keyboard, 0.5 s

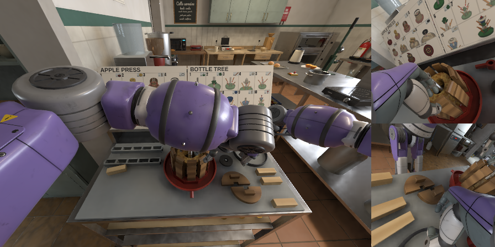R 279 465 326, 9 99 5, -85 10 -51, 21, tips 17 23 107, 16 74 108, 6 44 74, -10 40 66. L 54 334 259, -6 100 0, 57 3 -82, 22, tips 15 -28 124, 24 -65 125, 7 -66 125, -10 -41 62. Base. Head -12 38. Camera 516, 0 61 79, 100 0 0

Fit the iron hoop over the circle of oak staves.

R> a4 f19 w13 i2 q21 l2 x7 thumb 0 -2 -1 index 1 -9 -1 L> a100 r27 s16 k1 e26 l1 ring 0 0 2
